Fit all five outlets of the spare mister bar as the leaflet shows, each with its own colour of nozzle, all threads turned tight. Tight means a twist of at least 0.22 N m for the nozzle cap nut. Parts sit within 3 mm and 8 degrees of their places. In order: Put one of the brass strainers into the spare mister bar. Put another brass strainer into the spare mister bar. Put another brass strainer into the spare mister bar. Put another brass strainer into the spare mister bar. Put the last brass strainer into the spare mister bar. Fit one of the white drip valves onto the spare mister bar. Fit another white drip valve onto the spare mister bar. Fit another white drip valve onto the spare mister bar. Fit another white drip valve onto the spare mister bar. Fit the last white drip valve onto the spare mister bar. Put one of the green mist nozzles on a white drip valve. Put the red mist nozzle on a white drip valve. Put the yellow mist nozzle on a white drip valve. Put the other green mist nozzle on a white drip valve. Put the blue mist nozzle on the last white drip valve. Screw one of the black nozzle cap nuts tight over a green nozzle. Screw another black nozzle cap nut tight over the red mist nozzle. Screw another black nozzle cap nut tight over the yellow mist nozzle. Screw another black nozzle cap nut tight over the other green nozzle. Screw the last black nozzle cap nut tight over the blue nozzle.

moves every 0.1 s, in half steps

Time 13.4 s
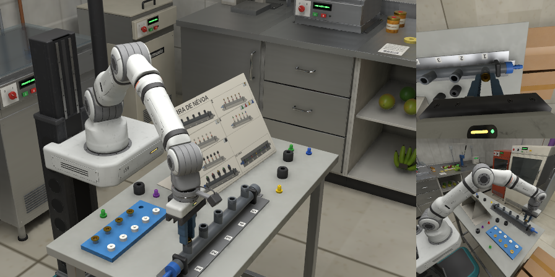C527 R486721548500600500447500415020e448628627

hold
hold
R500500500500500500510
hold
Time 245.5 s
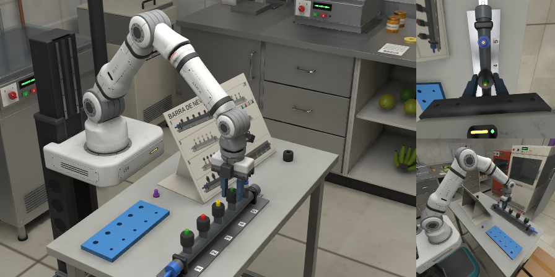C527 R517720597500600500587500451035e459613653

R499500502500504500500
R499500502500540500500
R499500502500588500490
R499500502500616500500
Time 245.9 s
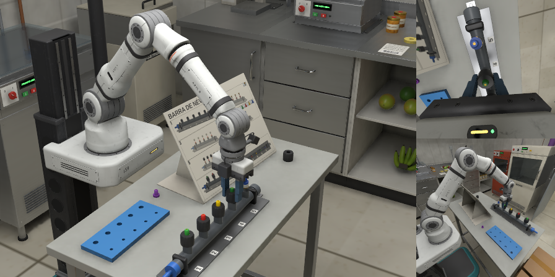C527 R517721597500600500576500435034e459613653

R499500502500622500500
R500500500499624502500
R500500500499624502500
R500500500500624500500
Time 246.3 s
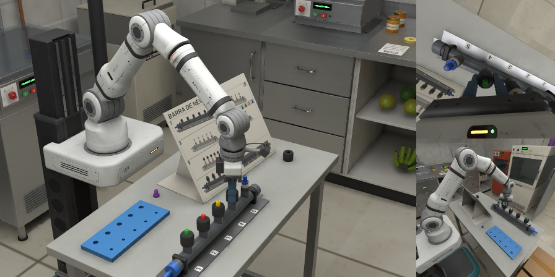C527 R516721597500600500487500401034e459613653

R500500500500624500500
R500500500500624500500
R501500498500624500500
R501500498499624502500
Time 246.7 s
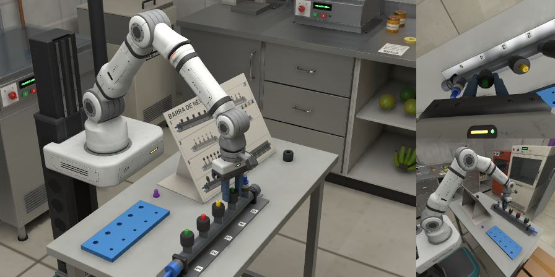C527 R517721597500600500415500448034e459613653

R500500497499624502500
R500500497500624500500
R500500497500624500500
R500500497499624502500
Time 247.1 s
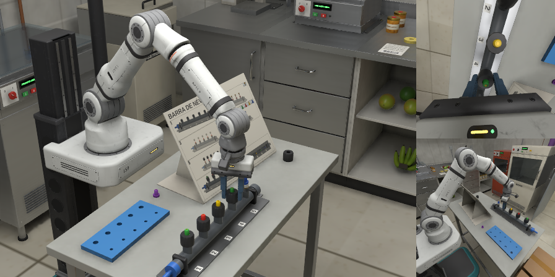C527 R517721597501600500406500533034e459613653

R497500497499624502500
R497500497500624500500
R497500497500624500500
R497500497500624503500
